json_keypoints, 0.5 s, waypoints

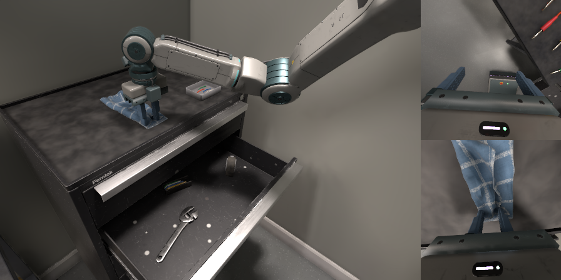R 548 -491 324, -1 -3 -100, -74 -67 3, 30. L 724 239 342, 0 0 -100, 0 -100 0, 110. Camera 435 113 715, -8 -78 -61, -100 7 5
{"right": {"points": [549.5, -487.4, 443.8, 566.9, -474.6, 323.1, 529.9, -508.4, 324.6]}, "left": {"points": [724.4, 238.7, 462.4, 724.2, 174.0, 342.3, 724.2, 304.0, 342.6]}}

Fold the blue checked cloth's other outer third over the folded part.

{"right": {"points": [546.8, -492.0, 474.2, 569.4, -483.5, 354.0, 532.8, -517.8, 355.2]}, "left": {"points": [724.2, 239.1, 462.4, 724.1, 174.2, 342.3, 724.1, 304.2, 342.5]}}
